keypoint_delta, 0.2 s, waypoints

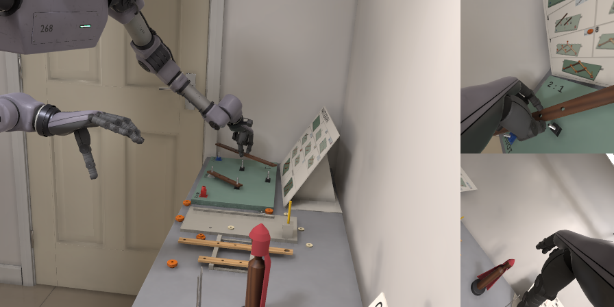R -214 344 990, 65 71 -27, 75 -64 14, 96, tips 15 -12 123, 26 105 124, 5 106 125, -16 106 122, -40 102 103. L 88 605 1863, 1 100 0, -50 1 -86, 7, tips 14 -31 124, 22 -61 125, 5 -45 63, -12 -43 55, -28 -40 51. Base. Camera 690, 2 31 95, 100 -6 0

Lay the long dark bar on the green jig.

R500500500i500500500m500500500r500500500 L497505494504500507498500494t505479493i498520492m500500500r500500500l500501501 B500500500
